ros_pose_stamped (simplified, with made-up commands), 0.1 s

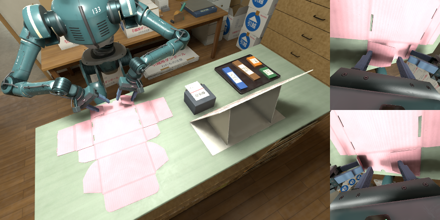R 391 -62 41, -1 50 -87, 1 -87 -50, 70. L 388 61 39, 1 -50 -86, 2 -86 50, 70. Base. Camera 1021 106 695, -58 15 -80, 33 94 -6
right_pose: {position: {x: 0.3914, y: -0.0624, z: 0.0414}, orientation: {x: -0.966, y: -0.005, z: 0.005, w: 0.259}}
right_gripper: {position: 0.0700}
left_pose: {position: {x: 0.3876, y: 0.0612, z: 0.0394}, orientation: {x: 0.966, y: 0.011, z: 0.000, w: 0.260}}
left_gripper: {position: 0.0697}
base: {forward: 0.0000, left: 0.0000, turn_left: 0.000}

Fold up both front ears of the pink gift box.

right_pose: {position: {x: 0.3911, y: -0.0601, z: 0.0384}, orientation: {x: -0.967, y: -0.005, z: 0.006, w: 0.253}}
left_pose: {position: {x: 0.3876, y: 0.0611, z: 0.0365}, orientation: {x: 0.967, y: 0.011, z: -0.002, w: 0.256}}
left_gripper: {position: 0.0700}
base: {forward: -0.0001, left: 0.0001, turn_left: 0.000}
